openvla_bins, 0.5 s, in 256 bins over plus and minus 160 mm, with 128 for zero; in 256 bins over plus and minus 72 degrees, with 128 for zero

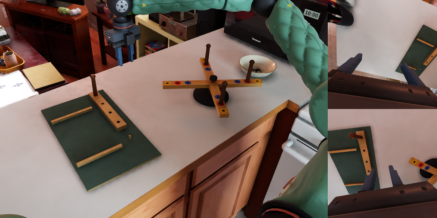R -139 -177 1075, -1 78 62, 74 -41 53, 36. L -528 -51 707, -2 78 62, 73 -41 55, 110. Camera 1655, 2 -78 -62

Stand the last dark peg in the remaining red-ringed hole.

43 130 153 128 128 129 84 128 128 128 128 128 128 255
